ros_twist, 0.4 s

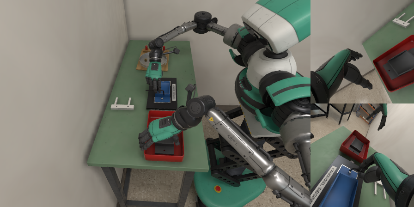R 494 -77 94, -2 12 -99, 4 99 12, 0, tips 16 38 124, 24 53 126, 6 53 125, -10 43 56, -22 42 51. L 463 278 169, 0 1 -100, -100 1 0, 96, tips 15 10 124, 21 -102 125, 4 -104 125, -12 -104 121, -28 -102 104. Base. Camera 448 622 695, 6 -70 -71, -100 -7 -2

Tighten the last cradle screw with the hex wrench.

right_twist: {linear: {x: -0.033, y: 0.051, z: -0.003}, angular: {x: -0.01, y: -0.02, z: 2.15}}
right_gripper: {position: 0.000}
right_thumb: {thumb_x: 0.000, thumb_y: 0.000, thumb_z: 0.000}
right_index: {index_x: 0.000, index_y: 0.000, index_z: 0.000}
right_middle: {middle_x: 0.000, middle_y: 0.000, middle_z: 0.000}
right_ring: {ring_x: 0.000, ring_y: 0.000, ring_z: 0.000}
right_little: {little_x: 0.000, little_y: 0.000, little_z: 0.000}
left_twist: {linear: {x: 0.000, y: 0.000, z: 0.000}, angular: {x: 0.00, y: 0.00, z: 0.00}}
left_gripper: {position: 0.096}
left_thumb: {thumb_x: 0.000, thumb_y: 0.000, thumb_z: 0.000}
left_index: {index_x: 0.000, index_y: 0.000, index_z: 0.000}
left_middle: {middle_x: 0.000, middle_y: 0.000, middle_z: 0.000}
left_ring: {ring_x: 0.000, ring_y: 0.000, ring_z: 0.000}
left_little: {little_x: 0.000, little_y: 0.000, little_z: 0.000}
cmd_vel: {linear: {x: 0.000, y: 0.000}, angular: {z: 0.000}}
